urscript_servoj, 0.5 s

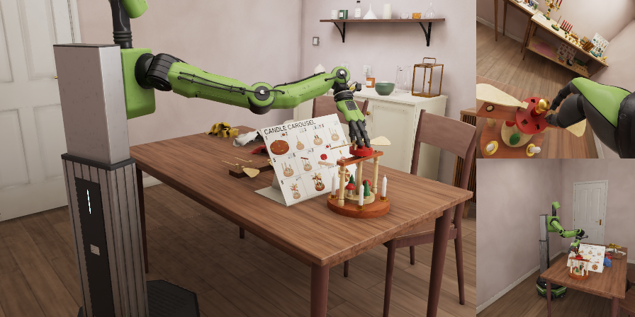R joints 51 58 42 -102 79, 390 -733 254, 5 5 -100, -61 -79 -7, 54, tips 20 38 125, 23 60 124, 4 153 102, -18 144 98. Torso joints 698. Base. Camera -1091 -1284 672, 78 55 -30, 57 -82 -2
servoj([0.8943, 1.0079, 0.7395, -1.7718, 1.3783])
rq_move(112)
set_thumb([0.020, 0.038, 0.125])
set_index([0.023, 0.060, 0.124])
set_middle([0.004, 0.153, 0.102])
set_ring([-0.018, 0.144, 0.098])
set_torso([0.698])
set_base([0.000, 0.000, 0.0000])

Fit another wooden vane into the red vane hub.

servoj([0.8864, 1.0040, 0.7176, -1.7335, 1.3340])
rq_move(151)
set_thumb([0.020, 0.051, 0.120])
set_index([0.021, 0.049, 0.120])
set_middle([0.004, 0.154, 0.101])
set_ring([-0.018, 0.145, 0.098])
